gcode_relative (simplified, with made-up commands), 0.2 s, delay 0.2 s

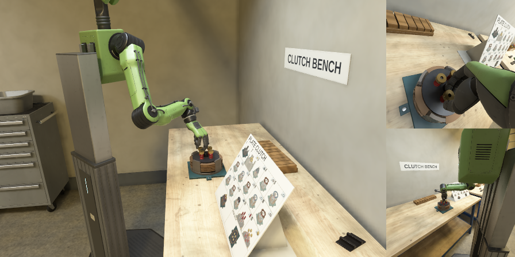R 272 -384 112, 1 10 -100, -6 -99 -10, 20, tips 14 29 125, 25 65 125, 7 64 126, -10 43 56. Base. Camera -658 -1280 646, 67 67 -32, 70 -71 -5

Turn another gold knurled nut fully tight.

G91 G1 X-0.6 Y0.0 Z-0.3 A0.0 B0.0 C0.0 S26.4
M100 (index) -0.7 -1.3 0.6
M100 (middle) 0.0 1.5 0.6
